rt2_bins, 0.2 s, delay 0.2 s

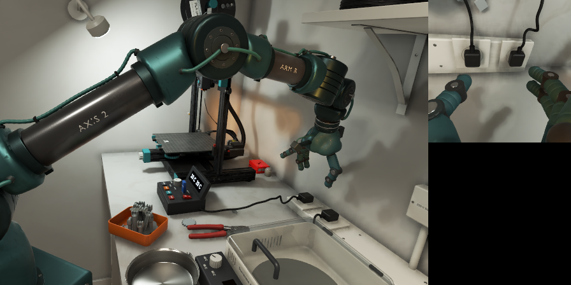R 633 -470 175, 26 2 -96, 58 80 17, 74, tips 0 -47 144, 35 102 129, 12 45 147, -12 45 146, -35 99 132. Camera -227 -487 493, 89 35 -30, 39 -92 9

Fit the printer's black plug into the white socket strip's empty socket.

1 128 128 128 128 128 128 103 128 128 128 128 128 128 128 128 128 128 128 128 128 128 128
